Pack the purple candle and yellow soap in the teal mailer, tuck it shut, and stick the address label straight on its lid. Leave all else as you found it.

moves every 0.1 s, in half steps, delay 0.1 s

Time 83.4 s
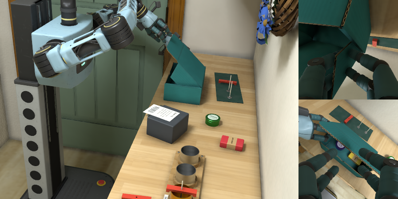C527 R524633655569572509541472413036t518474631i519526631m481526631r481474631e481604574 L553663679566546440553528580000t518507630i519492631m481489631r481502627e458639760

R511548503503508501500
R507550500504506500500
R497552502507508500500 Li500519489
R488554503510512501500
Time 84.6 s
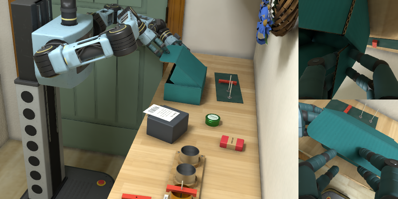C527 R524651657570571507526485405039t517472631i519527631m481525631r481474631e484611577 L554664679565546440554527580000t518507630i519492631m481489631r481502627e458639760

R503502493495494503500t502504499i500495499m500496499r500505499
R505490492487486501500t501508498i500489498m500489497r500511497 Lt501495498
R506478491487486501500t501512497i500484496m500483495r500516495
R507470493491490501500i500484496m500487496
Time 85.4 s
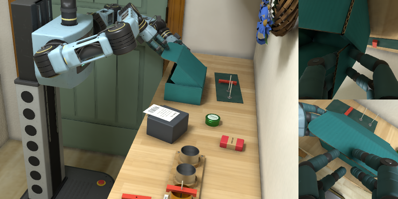C527 R524647657569572508533478408021t518478630i519515628m481514628r481486628e483609576 L554664679565547440553528580000t519507630i519492631m481489631r481502627e459639760

Rt500502500i500503501m500502501r500498501
Rt500501500i500503501m500501501r500499501
Ri500504501m500502501r500498501 Lt500497499i500514493m500514494r500494498
Rm500502501r500498501 L493500500t500499499i500505497m500505498r500498499
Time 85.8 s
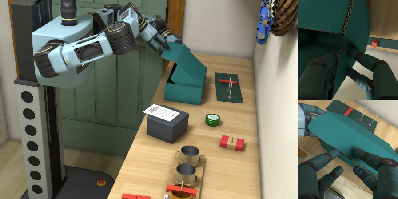C527 R525646656569572508533478408026t518477631i519519630m481518630r481482630e483609576 L554664679565547440553528580000t519508630i519492631m481489632r481502627e459639760

Rm500502501 L491500501t500501500i500499500m500499500r500501500
Rt501500500r500498500 L488498503t500503500i500497500m500497500r500503500
R501500497 L483498506t500505500i500496499m500496499r500505500
Ri500502500m500501500 L468494513t500517501i500482499m500484499r500521502
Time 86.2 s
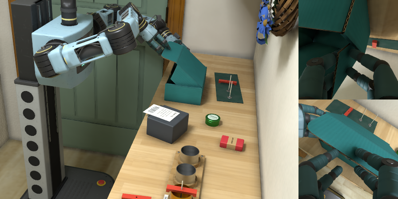C527 R525646656569572508533478408028t518477631i519520630m481519631r481481631e483609576 L553664680565548440553528580005t519510630i519489632m481486632r481504628e457640760

Ri500502501 L454490524t500525501i500471498m500476499r500530503
Rt500501500 L448484542502500503500i500478500m500481500
L457478560507498507500i500489499m500490499
R494504499500500504500 L489472573512496516500t500504500i500497500r500507501
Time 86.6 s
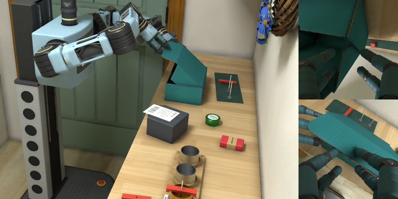C527 R525646656569572507533478408029t519476631i519521631m481520631r481480630e483609576 L547663684564549441553528580052t519533631i519465631m481466631r481531631e448645761

R490510499503500508500 L528468572519494523500m500499500
R486516500503500512500 L579472540527492532500
R484520501505502516500 L620478500533488538500r500501500
R484522501504502518500 L648484465536486543500
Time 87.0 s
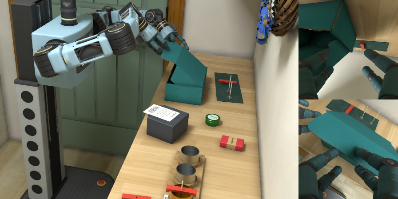C527 R523648657565575508534481408030t519476631i519522631m481520631r481480630e484610576 L554659694557565450546525585056t519536631i519463631m481464631r481536631e459637760

R481524500505500520500 L657486442539484544500
R484524501504500518500t500501500 L651492418540482546500
R484520501505500516500t500499500i500503500m500505500r500495500 L634496393542482545500e685402309
Rt500501500i500501500m500501500r500500501 L594506364540482541500e655426291
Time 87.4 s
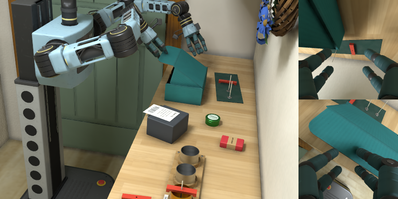C527 R521652657558581510535485408030t518476631i519522631m481520631r481480630e484612575 L575659687543584467535518592056t519536631i519463631m481464631r481536631e490618741

L553516342536484539500e620454284
Rm500498500r500502500 L513522332532486532500
Rt500499500i500503500m500503500r500496500 L486528334527488528500
L476540359520492521500
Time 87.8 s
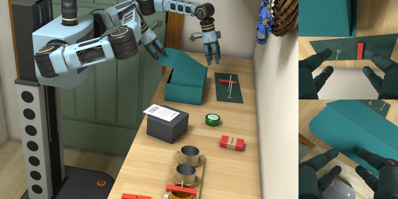C527 R520653657556582510536488407030t518476631i519523631m481521631r481479631e485613576 L584662661523597490524505597056t519536631i519463631m481464631r481536631e507612709

L474550391514494515500
R497500499t500499500i500503500m500503500r500498500 L475550430
Rt500499500i500503501 L476544461
Rr500499500 L481530484
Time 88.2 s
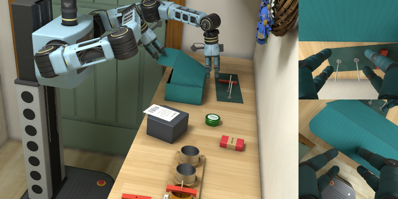C527 R520653657556582510536488407034t518475631i519525630m481525631r481475631e485613576 L581669648517598496521500598056t519536631i519463631m481464631r481536631e509615696

hold
Ri500502501 L493506497
hold
Li500501500
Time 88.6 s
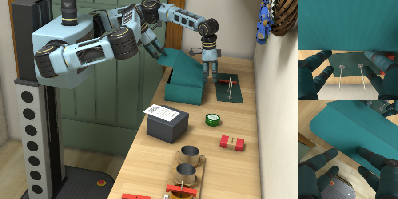C527 R520653657556582510535488407036t518474631i519526631m481526631r481474631e485613576 L579672647517598496521500598056t519536631i519464631m481464631r481536631e510615697

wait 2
R502502499498502501500 L494500499
R503504498499504498500 L493500497502502499500
R505510497497504492500
R508514497498502485500i500502500m500501501
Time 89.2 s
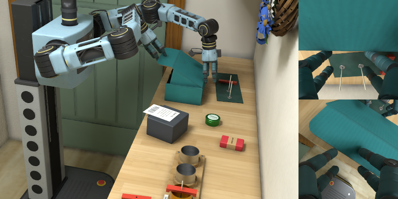C527 R520653657557582509534487407035t518474631i519526631m481525631r481474631e485612576 L579672647517598496521500598056t518536631i519464631m481464631r481536631e510615697

R512514497496500482500 L494500499
R518510496496500479500 Li500499500
R525508494500506481500m500503501
R528508496507512484500m500504501
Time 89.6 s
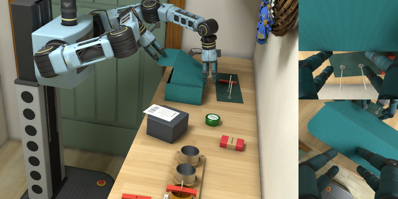C527 R521654657564576507532482407035t518474631i519525630m481524631r481474631e484612577 L579672647517598496521500598056t518537631i519465631m481464631r481536631e510615697

R529510498518522491500i500504502m500505501
R531510500527528497500
R532512499532532502500i500506503m500506501
R533514496531532504500t504505499i500508503m500507501 Li500499501
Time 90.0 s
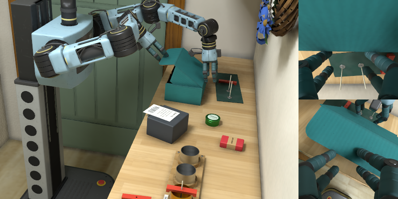C527 R524655657569572505521486403036t514469632i519522629m481523631r481474631e485613578 L579672647518598496522500598056t518536631i519464631m481464631r481536631e510615696

R526512496525524503500t504505499i500508503m500504500
Rt501501500i500508503
Ri500508503 Li500499500
Rm500499500 Lt501499501
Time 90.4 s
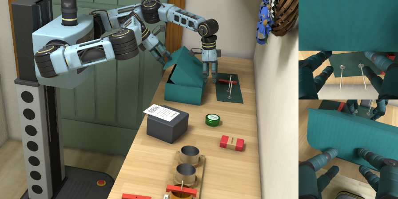C527 R528657657569572505509498400035t519475631i519525631m481528631r481474631e485615578 L579672647517598496522500598056t518536631i519464632m481464631r481536631e509615697

Rm500498500
Ri500506501
Rm500498500 Lt501499500
hold
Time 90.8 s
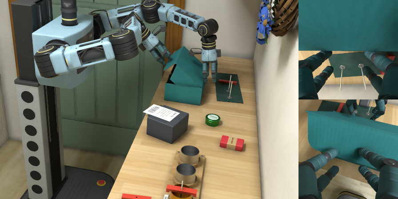C527 R528657657569572506509499400036t519474631i519527632m481526631r481474631e485615578 L579672647517598497522500598056t519536632i519464631m481464631r481536631e509615697

R508504497i500505500
R514510496 L493500497t501500499i500499499
R518512496 L493498497500502500500
R520514495i500504500 L493494497
R517514494 L494486499t500499500
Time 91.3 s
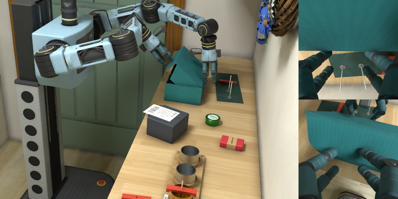C527 R530658657569572505509499400037t519474631i519528631m481526631r481474631e486616578 L579672647517598496522500597056t519536631i519464631m481464631r481536631e509615697

R515514493 L492476498
R511512495i500503501 L482466502499500503500
R507510496501500502500i500502501 L472460504501500506500
R505508497 L460460508502500511500i500499501
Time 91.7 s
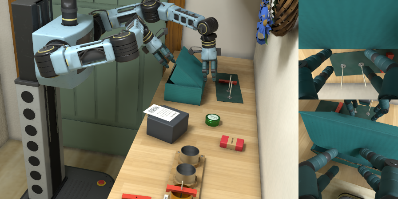C527 R532660657569572505509499400037t519474631i519527631m481526631r481474631e486617578 L577668647516599496522500597056t519536631i519463631m481464631r481536631e509613698

R503506498 L452460511503500512500
R503510498i500502501 L450468510503500512500i500500501
R501514497 L450478510504500510500i500501500
R499518498 L460494508503500508500
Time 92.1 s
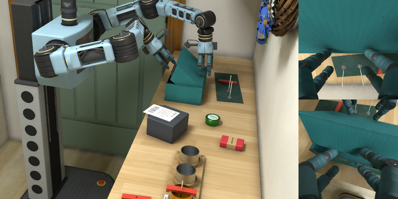C527 R532661656569572505508499400036t519474631i519527631m481526631r481474631e486617578 L570662648511599497522500598057t519536631i519463631m481464631r481536631e507609701

R497520499i500502501 L470506505
R496520500 L479512504t500501500i500501500
R494522501 L485514502
R493522500 L488516500
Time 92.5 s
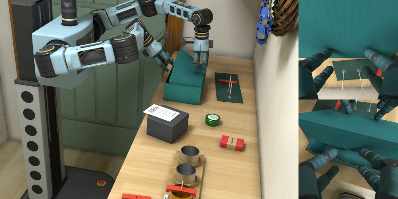C527 R531664657569573505508500400036t519474631i519526631m481526631r481474631e486619578 L567662649509600498522500598056t519536631i519464631m481464631r481536631e507609704

R493522500 L491516501
R493516500 L491514501i500501501
hold
hold
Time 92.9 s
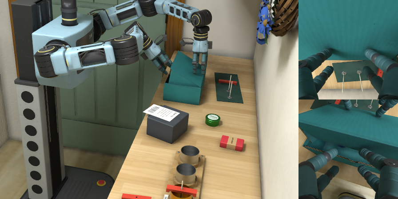C527 R530667657568573506508500400036t519474631i519526631m481526631r481474631e487620578 L566663649509600498522500598056t518536631i519464631m481464631r481536631e507609704

L496510500
hold
Ri500502500
hold
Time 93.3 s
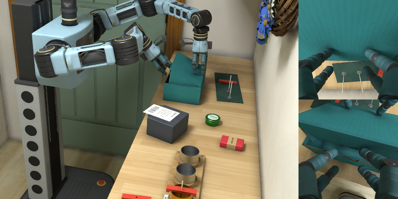C527 R530668657568573506508500400036t519474631i519526631m481526631r481474631e487620578 L566663649508600498522501598056t518536631i519464631m481464631r481536631e507609704

L496510500
R491496501 L492514503501500497500t500500501
R480494503 L492520505i500500501
R468490506 L492524505
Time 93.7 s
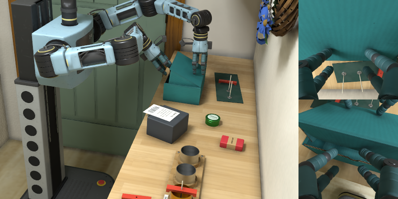C527 R529668657568573506508500400035t519474631i519526631m481526631r481474631e487620578 L566664649509600498522500598056t518536631i519464631m481464631r481536631e506609705

R462488507 L493526504501500497500
R460488508i500503500 L494528501i500501500
R459490509i500501500 L497526502
R462492507i500499500 L498522501
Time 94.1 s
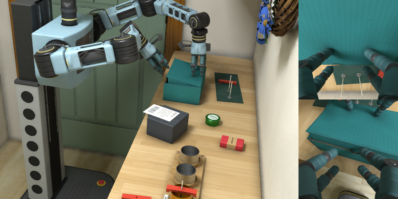C527 R523666658569573506509500400037t519474631i519528631m481526631r481474631e486619579 L565667650510600498522500598056t518535632i519463631m481464631r481536631e506610706

R470494505 L498518501t501501500i500502500
L500514500
Ri500499500
Lt500502500
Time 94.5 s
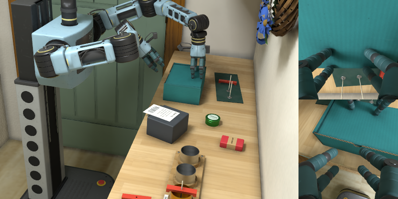C527 R519665659569572506509500400036t519474631i519527631m481526631r481474631e486618580 L565668650510599498522500598056t519535631i519463631m481464631r481536631e507610706

Li500502500
hold
Lt500501500
Li500502500
hold
hold
R498498501
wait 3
R506494487t500505500i500495500m500494500r500505500 L499492498t500495500i500507500m500506500r500494500
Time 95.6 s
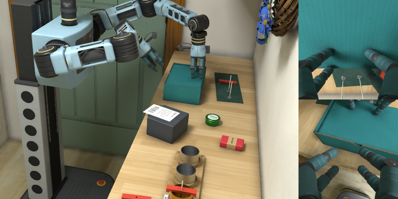C527 R519665659569573506509500400036t519474631i519526631m481526631r481474631e486618580 L565669650510600498522500598056t519536631i519464631m481464631r481536631e507611706

R513486468504502502500 L497476495501502497500t500488500i500512500m500512500r500488500
R526474436508502505500t500505500i500495500m500494500r500505500 L494454490504514491500t500488500i500512500m500512500r500488500
R536460407510502508500t500505500i500495500m500495500r500505500 L491438489507530481500t500488500i500512500m500512500r500488500
R548448376512502509500t500503499i500496499m500495499r500504499 L489446493513548471500t500495499i500507498m500508498r500492498e480464517
